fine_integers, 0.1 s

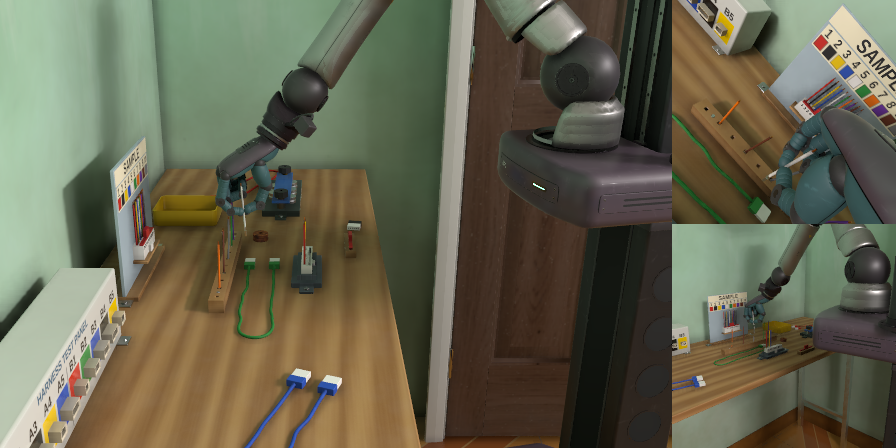R 565 -166 110, 2 2 -100, 100 9 2, 0, tips 17 39 106, 19 51 108, 7 44 63, -10 42 56, -22 41 51. Base. Camera 689 1033 548, -22 -91 -35, -97 23 1
56494,-16630,10995,21205,23161,441,0,1710,3856,10596,1937,5135,10810,668,4421,6349,-1033,4185,5646,-2156,4085,5140,0,0,0

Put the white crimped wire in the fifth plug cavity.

49464,-16339,11500,21145,23298,1178,37,2110,5906,9146,2437,3035,9060,669,4433,6340,-1064,4215,5621,-2132,4132,5085,-17,15,2
